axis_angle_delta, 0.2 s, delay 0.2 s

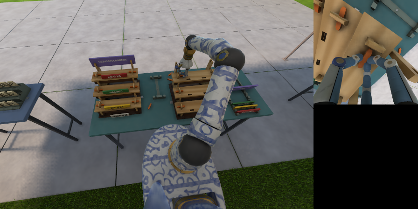R 572 -135 214, 0 0 -100, 100 1 0, 9, tips 0 -16 147, 6 8 144, -7 9 144. Base. Head -7 60. Camera -62 143 847, 53 -6 -85, -12 -99 -1

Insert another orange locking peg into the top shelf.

position: 0.0 0.0 0.1; rotation: 0.63 -0.74 -0.24 0.2; gripper: 1.6; thumb: 0.0 -0.5 0.0; index: 0.4 0.2 0.0; middle: -0.4 0.2 0.0
